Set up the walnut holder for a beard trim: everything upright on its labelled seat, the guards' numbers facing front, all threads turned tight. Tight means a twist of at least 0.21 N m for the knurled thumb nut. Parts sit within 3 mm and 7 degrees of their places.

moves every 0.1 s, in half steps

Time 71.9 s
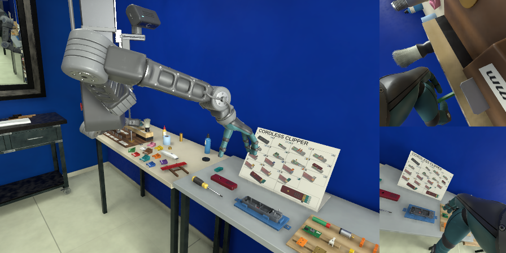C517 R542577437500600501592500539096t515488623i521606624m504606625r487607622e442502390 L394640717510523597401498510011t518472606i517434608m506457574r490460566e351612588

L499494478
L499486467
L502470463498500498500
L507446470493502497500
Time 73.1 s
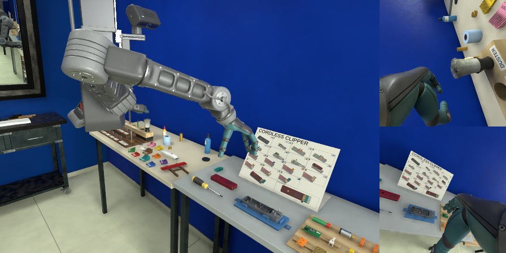C517 R542577437500600501592500539096t515488623i521606624m504606625r487607622e442502390 L411613706523549584403513519011t518472606i517434608m506457574r490459566e332597595

L555494491471510490500
L540496495478508493500
L524498497487506495500
L512500497
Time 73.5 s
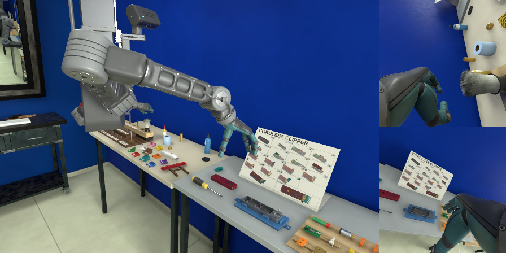C517 R542577437500600501592500539096t515488623i521606624m504606625r487607622e442502390 L421612704531560574405522522011t518472606i517434608m506457574r490459566e333596602

hold
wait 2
Lt500500501i500499501m500500501
Lt500505507i499492509m499499510
Lt501519517i500479516m498491530
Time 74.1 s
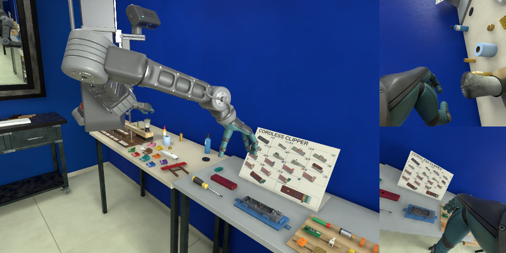C517 R542577437500600501592500539096t515488623i521606624m504606625r487607622e442502390 L421612704531560574405522522014t518473608i517431612m506457577r490459566e334596602

Lt501529517i504468514m499464546
Lt500532508i506474506m500442537
Lt497520500i506487500m502456517
Lt497510498i504494499m502474502
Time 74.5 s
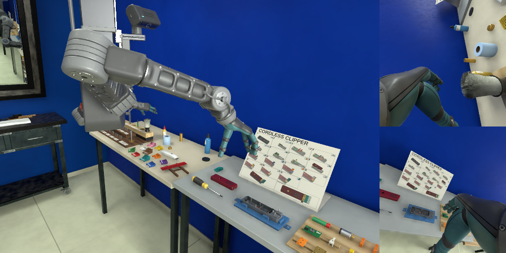C517 R542577437500600501592500539096t515488623i521606624m504606625r487607622e442502390 L421612704531560574405522522092t518508624i522397625m505405626r490459566e334596602

Li502497499m501489500
Lm500493500
L504500499498498500500t499486501i500509500m500512500
L516498496494496501500t500484501i500512500m500511499
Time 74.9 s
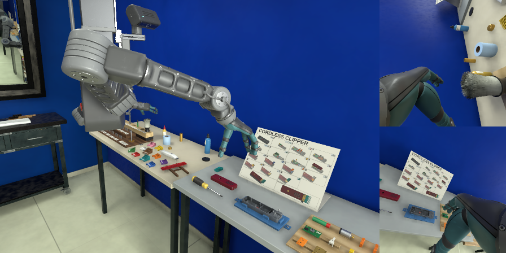C517 R542577437500600501592500539096t515488623i521606624m504606625r487607622e442502390 L421613704531560573405523522094t515508624i524399626m506398626r490459566e334596602

L534498494486496503500t500487501i500511500m500511500
L557500491479492505500t500489500i500511500m500512500
L577504489471490507500t500487500i500513500m500512500
L587512486467488508500i500512500m500512500
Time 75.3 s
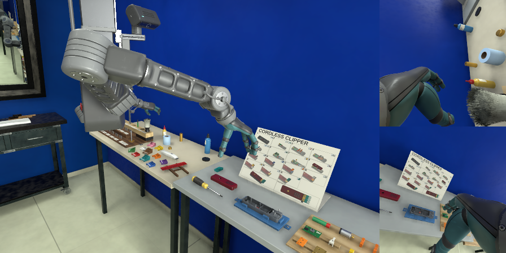C517 R542577437500600501592500539096t515488623i521606624m504606625r487607622e442502390 L432613702525571565403522514059t515489625i524416625m506416625r490459566e336593611

L590522488465486508500t500498500i500501500m500501500
L591532487463486508500t500501500i500502500m500502500
L591538487463486508500t500500499i500502500m500502500
L589540486465486508500t500494499i500505499m500505499r500500499e578506552
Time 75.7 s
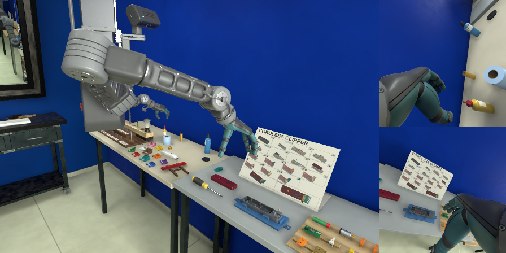C517 R542577437500600501592500539096t515488623i521606624m504606625r487607622e442502390 L450620698515587547402518499050t515486624i524421625m506420625r490459566e349593624

L589542486465486508500t500499500i500501500m500501500r500500501e584508546
L591544485464486506500t500496500i500503500m500502500r500500499e591506541
L590544488464488506500t499500500i500500501m500500501r500500501e596506535
L590546488465488508500m500501500e604508525
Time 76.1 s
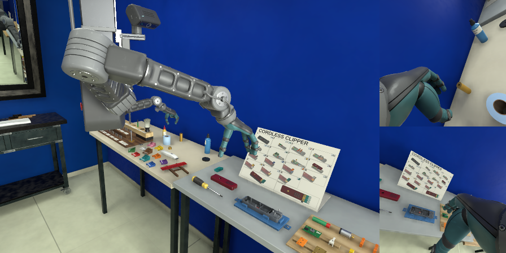C517 R542577437500600501592500539096t515488623i521606624m504606625r487607622e442502390 L469629695507597524402510486043t515482624i524424625m506423625r490459565e367594633

L586550489465488508500t500501500i500499500
L575548489470488505500
L557546491478492503500
L534536494488496503500
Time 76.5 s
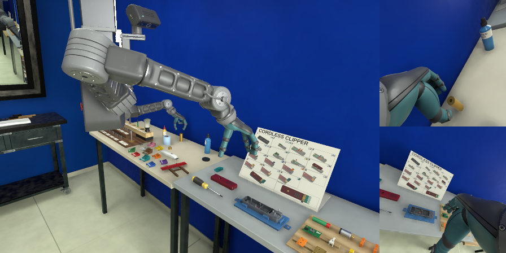C517 R542577437500600501592500539096t515488623i521606624m504606625r487607622e442502390 L484640691501600502403501477045t515483624i524423625m506423625r490460566e387596635

L516524498494498501500
hold
hold
hold
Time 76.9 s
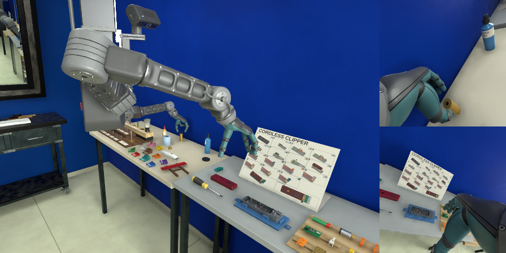C517 R542577437500600501592500539096t515488623i521606624m504606625r487607622e442502390 L486643691500600500403500476045t515483624i524423625m506423625r490460566e390596635

L498508502
L498518502
L500528502
L500532502502500500500
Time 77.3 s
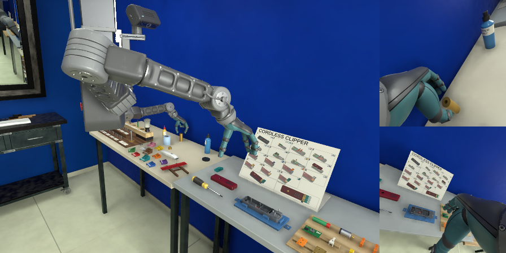C517 R542577437500600501592500539096t515488623i521606624m504606625r487607622e442502390 L486646691500600500403500476045t515483624i524423625m506423625r490460566e391597634

L500530502
L498522500
L500512500
hold
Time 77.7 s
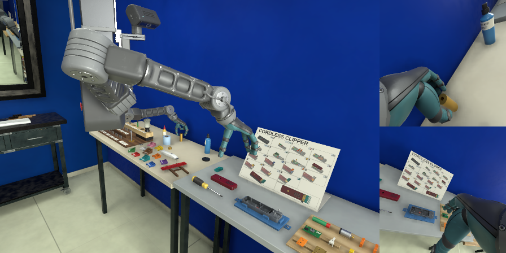C517 R542577437500600501592500539096t515488623i521606624m504606625r487607622e442502390 L486651692500600501403501476045t515483624i524423625m506423625r490460566e391598633

hold
hold
Lt500488500i500512500m500512500
hold
Lt500489500i500513500m500512500
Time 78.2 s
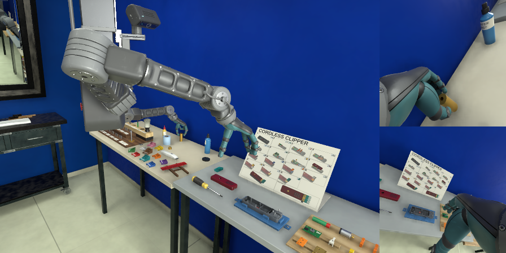C517 R542577437500600501592500539096t515488623i521606624m504606625r487607622e442502390 L486651692500600501403501476027t515474624i524433626m506433625r490460566e391598633

Li500506500m500505500
Li500504500m500504500
Lt500497499i499502499m500502499r500500499
Lt501491497i499504498m500504498r500500497
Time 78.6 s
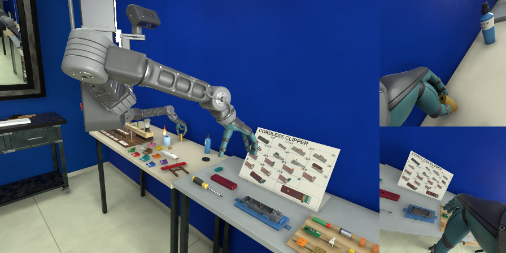C517 R542577437500600501592500539096t515488623i521606624m504606625r487607622e442502390 L486651692500600501403501476019t515472625i524438626m506437626r490459566e391598633

Lt501486496i499506498m500506497
L500498500t501487496r500500497
Lt501487496i499507498m500507497r500500497
Lr500500497
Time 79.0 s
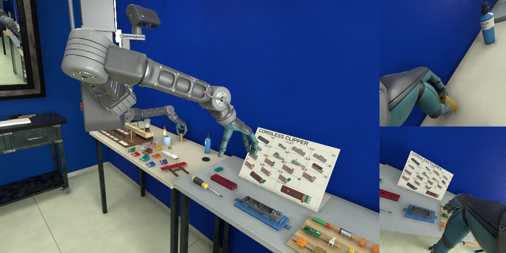C517 R542577437500600501592500539096t515488623i521606624m504606625r487607622e442502390 L486651692500600501403500476016t515470624i524439625m507437625r490459562e391598633

Lr500500497
Lr500499497
L500498502
Lr500499498
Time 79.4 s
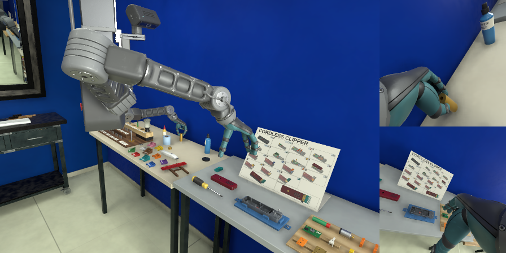C517 R542577437500600501592500539096t515488623i521606624m504606625r487607622e442502390 L486651692500600501403500476016t515470624i524439625m507437625r490459559e391598633

L500498500
L500494500r500499498
L500488500
L494474499
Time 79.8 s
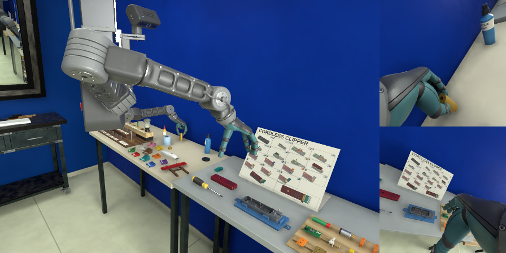C517 R542577437500600501592500539096t515488623i521606624m504606625r487607622e442502390 L486649692500600501403500476016t515470624i524439625m507437625r490457556e391597633

L483458496
L464446494
L442440489
L427438486
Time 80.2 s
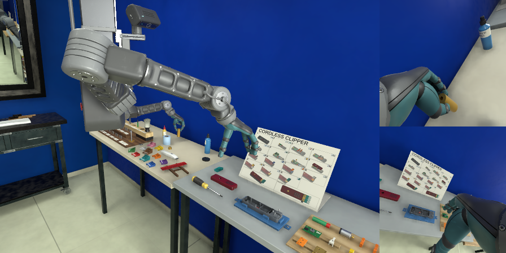C517 R542577437500600501592500539096t515488623i521606624m504606625r487607622e442502390 L479639690501600501403501476016t515470624i524439625m507437625r490457556e382596635

L418438484498500500500
L418436482
L416436482
L416436482e430490483
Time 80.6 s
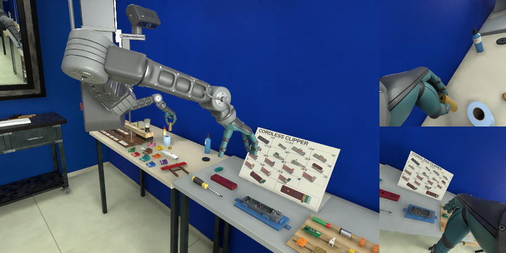C517 R542577437500600501592500539096t515488623i521606624m504606625r487607622e442502390 L462626687501600501403501476016t515470624i524439625m507437625r490457556e364593634

L416436484
L416436484
L416436484
L416438482
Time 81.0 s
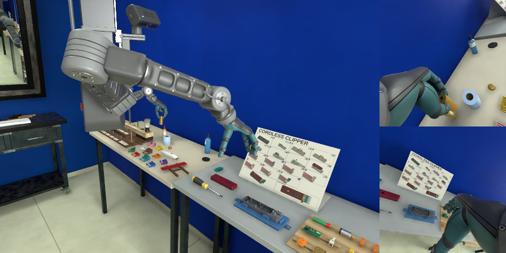C517 R542577437500600501592500539096t515488623i521606624m504606625r487607622e442502390 L445613683501600501403501476016t515470624i524439625m507437625r490457556e352592629

L414438483
L412444483
L408454484
L406474483
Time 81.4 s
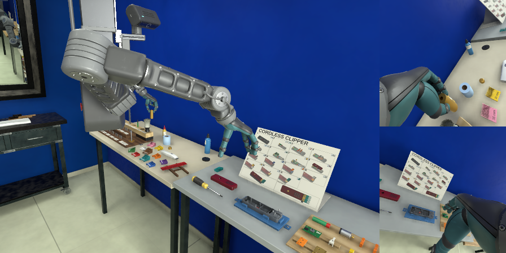C517 R542577437500600501592500539096t515488623i521606624m504606625r487607622e442502390 L426601680500600501403501476016t515470624i524439625m507437625r490457556e344592621

L403498481
L406524483
L410546484
L416560484500502500500
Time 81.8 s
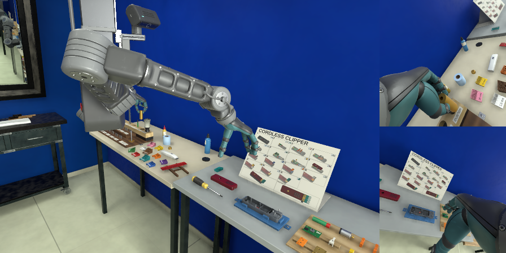C517 R542577437500600501592500539096t515488623i521606624m504606625r487607622e442502390 L407605676500600501403501476016t515470624i524439625m507437625r490457556e337596608

L420568483
L429568485500500500500
L442564489
L461552492
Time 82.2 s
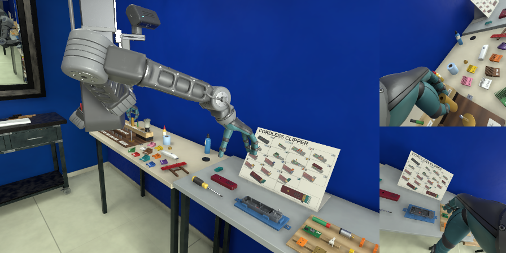C517 R542577437500600501592500539096t515488623i521606624m504606625r487607622e442502390 L392619673501600501403501476016t515470624i524439625m507437625r490457556e334599593

L481536496
L494520499
hold
hold
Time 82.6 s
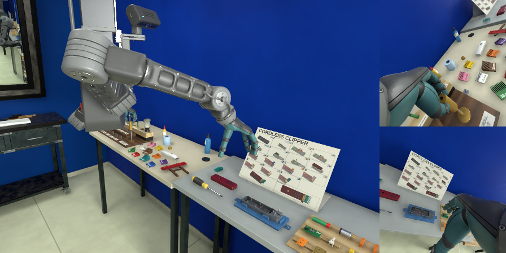C517 R542577437500600501592500539096t515488623i521606624m504606625r487607622e442502390 L390624673500600501403501476016t515470624i524439625m507437625r490457556e334600590

hold
L500500502
L500504502
L500508502
L498510502
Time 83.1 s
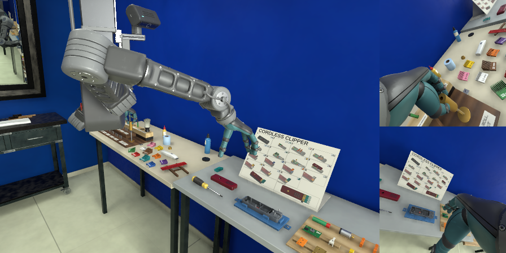C517 R542577437500600501592500539096t515488623i521606624m504606625r487607622e442502390 L390625673500600501403500476016t515470624i524439625m507437625r490457556e334600591

L498512502
L500512500
L500512500
L500512500
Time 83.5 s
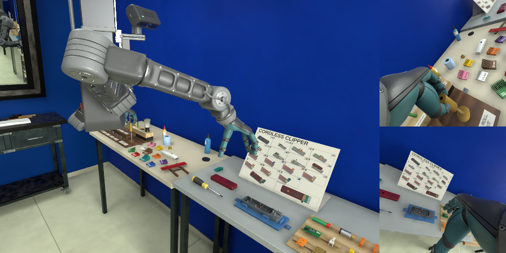C517 R542577437500600501592500539096t515488623i521606624m504606625r487607622e442502390 L390627673500600501403501476016t515470624i524439625m507438625r490457556e334600590

L500512500
L500498498
Lt501487497i499505499m499507498r500499500
hold
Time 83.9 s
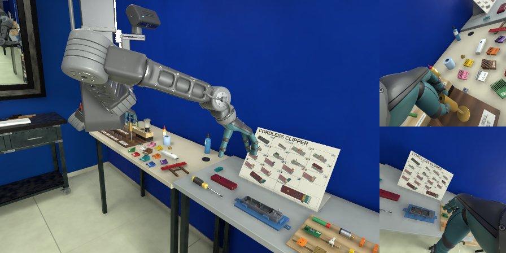C517 R542577437500600501592500539096t515488623i521606624m504606625r487607622e442502390 L390627673500600501403500476016t516470624i524439625m506438625r490457556e334600590

hold
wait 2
L500496500
L500490500
L500488500
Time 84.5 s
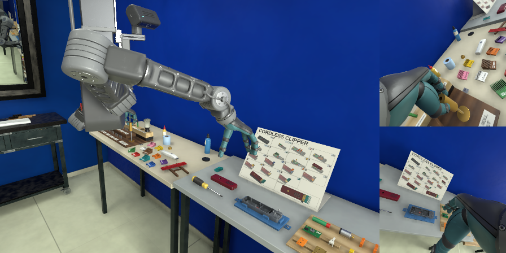C517 R542577437500600501592500539096t515488623i521606624m504606625r487607622e442502390 L390626673500600501403500476016t516470624i524439625m506438625r490456556e334600590

L500488500
hold
hold
hold
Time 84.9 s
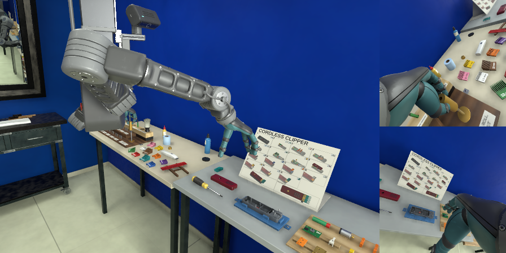C517 R542577437500600501592500539096t515488623i521606624m504606625r487607622e442502390 L390625673500600501403500476016t516470624i524439625m506438625r490456556e334600591

L502502500504500499500
L502504500510500498500
L502508498510500498500t500488496
L502510498506500499500
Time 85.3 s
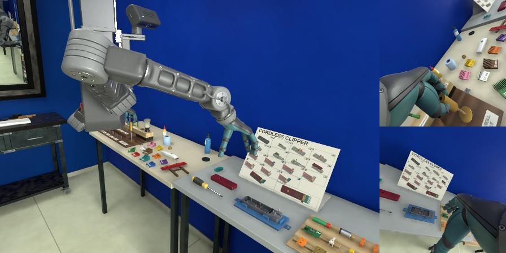C517 R542577437500600501592500539096t515488623i521606624m504606625r487607622e442502390 L390626673501600506403503476016t515470624i524439625m506438625r490456556e334601588

L502510500
L500510500
L500512500
L500512500
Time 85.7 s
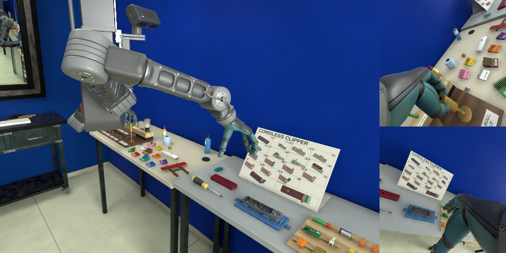C517 R542577437500600501592500539096t515488623i521606624m504606625r487607622e442502390 L390629673501600507403503476016t515470624i524439625m506438625r490456556e335601587

L500510500
L500510500
L500512500
L500512500
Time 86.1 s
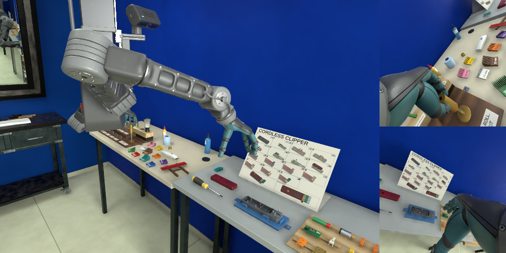C517 R542577437500600501592500539096t515488623i521606624m504606625r487607622e442502390 L390631673501600507403503476016t515470624i524439625m506438625r490456556e335602586

L498512500
L500510500
L500510500
L500510500
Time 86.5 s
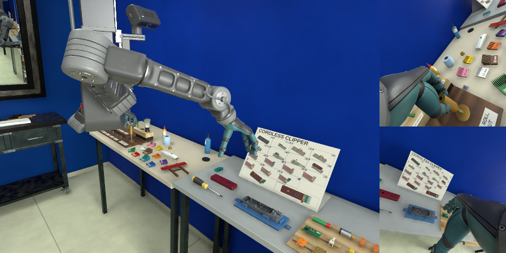C517 R542577437500600501592500539096t515488623i521606624m504606625r487607622e442502390 L390633673501600507403503476016t515470624i524439625m506438625r490456556e335602586

L500512500
L500512500502500500500
L500510500
L500510500
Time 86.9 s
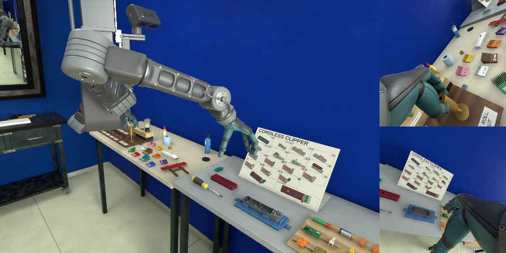C517 R542577437500600501592500539096t515488623i521606624m504606625r487607622e442502390 L390636673502600507403503476016t515470624i524439625m506438625r490456556e336603585

L500510500
L500512500t499488497
L500512500
L500512500
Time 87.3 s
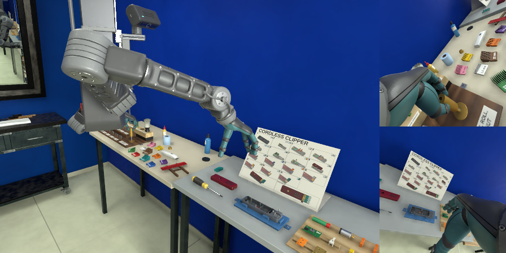C517 R542577437500600501592500539096t515488623i521606624m504606625r487607622e442502390 L390638673502600507403503476016t514470624i524440625m506438625r490456556e336603584

L500510500
L500510500
L500510500
L500512500
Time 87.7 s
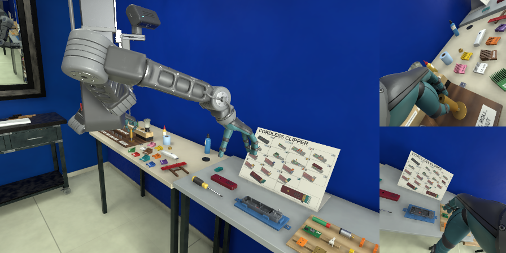C517 R542577437500600501592500539096t515488623i521606624m504606625r487607622e442502390 L390641673502600507403503476016t514470624i524440625m506438625r490456556e337603584

L500512500
L500510502
L500510502
L500510500
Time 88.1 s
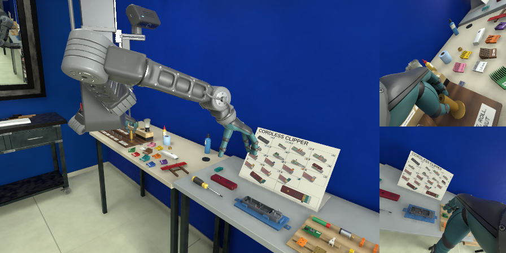C517 R542577437500600501592500539096t515488623i521606624m504606625r487607622e442502390 L390643673502600507403503476016t514470624i524440625m506438625r490456556e337604583

L500512500
L500512502t501487496
L500510502
L500510500
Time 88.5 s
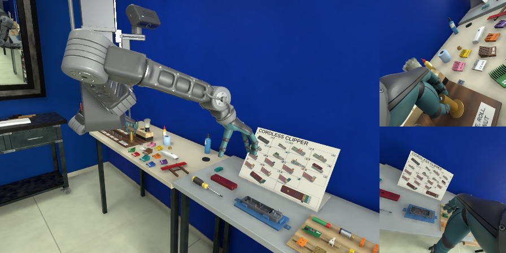C517 R542577437500600501592500539096t515488623i521606624m504606625r487607622e442502390 L390645673502600507403503476016t514470624i524440625m506438625r490456556e338604583

L500510500
L500512500
L500510502
L500510502
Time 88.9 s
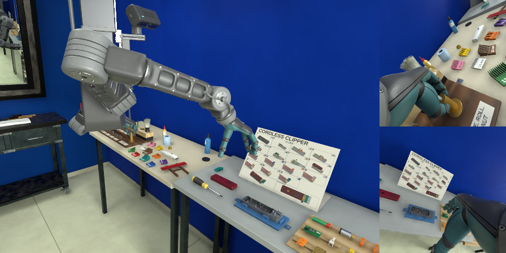C517 R542577437500600501592500539096t515488623i521606624m504606625r487607622e442502390 L390648673502600507403503476016t515470624i524440625m506438625r490456556e338605583

L500506500
L500500500
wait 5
Lt501488497i500504499
Lt500495499i500502500m500503499
Lt500501500i500499500m500499500
L500500500t500502500i499497500m500497500
